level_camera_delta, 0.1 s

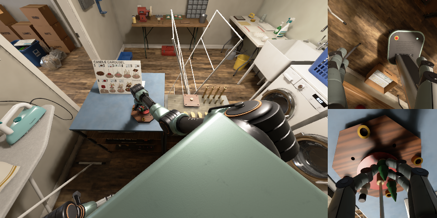R -173 723 500, -4 100 9, -96 -6 26, 13, tips 0 -15 146, 12 15 147, -12 14 147. L -308 673 -91, -4 100 -2, 81 4 59, 126, tips 0 75 145, 12 -74 147, -12 -74 147. Base. Camera 1597, 0 82 57, 100 0 0

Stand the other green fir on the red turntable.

R500500500500500500499t500499500i500501500m500501500 L500500500 B500500500
